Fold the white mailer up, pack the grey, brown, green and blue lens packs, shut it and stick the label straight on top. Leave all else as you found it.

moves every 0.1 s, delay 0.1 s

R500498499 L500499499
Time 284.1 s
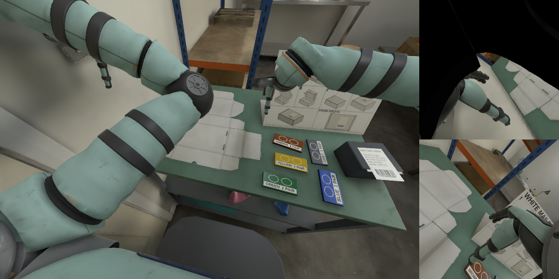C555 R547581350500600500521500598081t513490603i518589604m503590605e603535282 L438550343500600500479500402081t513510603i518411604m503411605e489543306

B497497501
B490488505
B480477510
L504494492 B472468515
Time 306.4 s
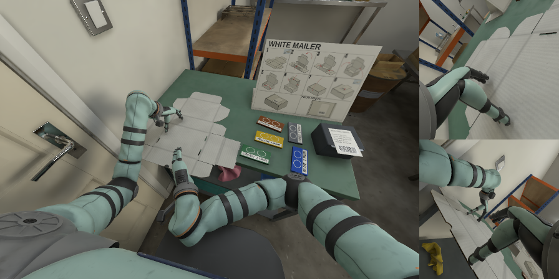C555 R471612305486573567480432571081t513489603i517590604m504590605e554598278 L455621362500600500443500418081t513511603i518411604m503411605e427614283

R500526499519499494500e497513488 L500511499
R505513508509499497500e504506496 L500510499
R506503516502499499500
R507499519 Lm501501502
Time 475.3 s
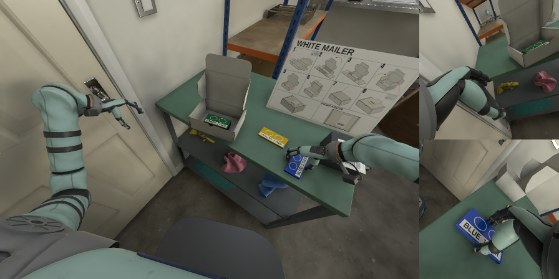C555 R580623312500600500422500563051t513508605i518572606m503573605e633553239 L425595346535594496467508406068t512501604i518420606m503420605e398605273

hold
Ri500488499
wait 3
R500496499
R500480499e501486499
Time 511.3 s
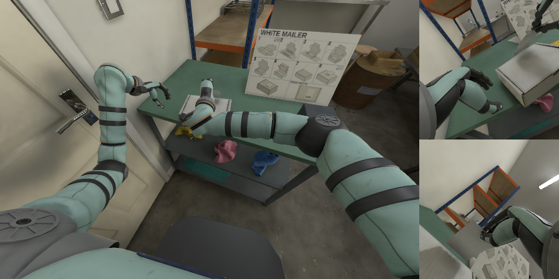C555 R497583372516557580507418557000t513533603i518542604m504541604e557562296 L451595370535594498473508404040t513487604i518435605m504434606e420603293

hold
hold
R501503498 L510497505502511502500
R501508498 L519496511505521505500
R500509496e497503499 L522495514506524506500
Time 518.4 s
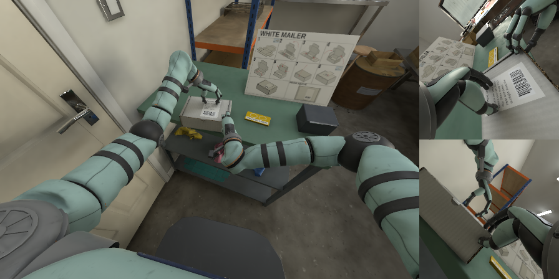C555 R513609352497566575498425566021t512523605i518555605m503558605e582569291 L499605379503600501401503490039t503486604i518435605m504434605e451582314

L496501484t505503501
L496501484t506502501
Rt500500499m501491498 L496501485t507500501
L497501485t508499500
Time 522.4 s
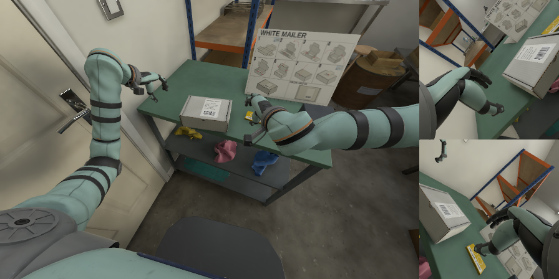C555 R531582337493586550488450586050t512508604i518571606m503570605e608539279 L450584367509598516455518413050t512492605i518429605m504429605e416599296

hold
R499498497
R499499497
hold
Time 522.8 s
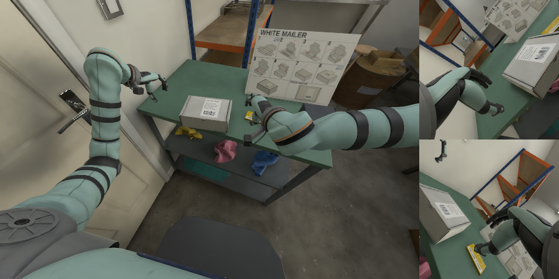C555 R531582337493586550488450586050t512508604i518571606m503570605e608539279 L449583367509598516455518413050t512492605i518429605m504429605e415598296

hold
hold
hold
hold
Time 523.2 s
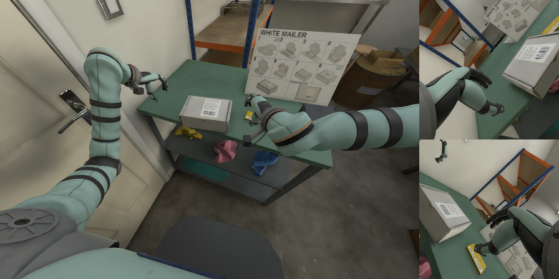C555 R531582336493587550488450586050t512508604i518571606m503570605e608539279 L449584367509598516455518413050t512492605i518429605m504429605e415598296

hold
hold
hold
hold
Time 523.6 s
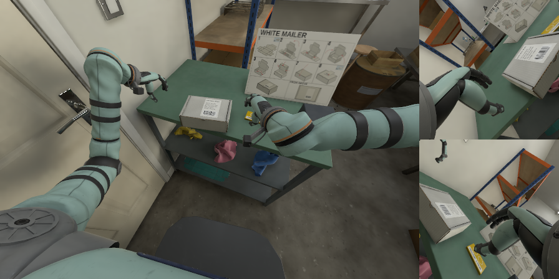C555 R531582336493586550488450586050t512508604i518571606m503570605e608539279 L449584367509598516455518413050t512492605i518429605m504429605e415598296

hold
hold
hold
hold
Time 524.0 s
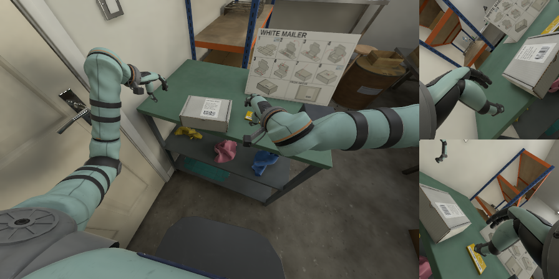C555 R531582336493586550488450586050t512508604i518571606m503570605e608539279 L449584367509598516455518413050t512492605i518429605m504429605e415598296

done
